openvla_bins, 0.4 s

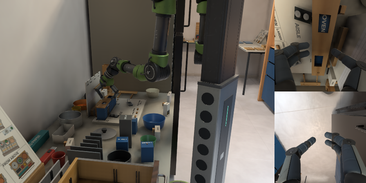R 580 -127 1896, 1 95 32, -98 -5 17, 23, tips 0 -21 146, 12 20 147, -12 20 147. L -190 43 1534, -2 95 32, -99 -7 15, 53, tips 0 36 133, 12 -34 133, -12 -34 133. Base. Camera 640, 0 -95 -32

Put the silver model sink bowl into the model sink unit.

128 128 128 128 128 128 48 128 128 128 128 128 128 128 128 128 128 106 121 128 128 128 106 128 128 128 128 128 128 128 128 128 128 128 128
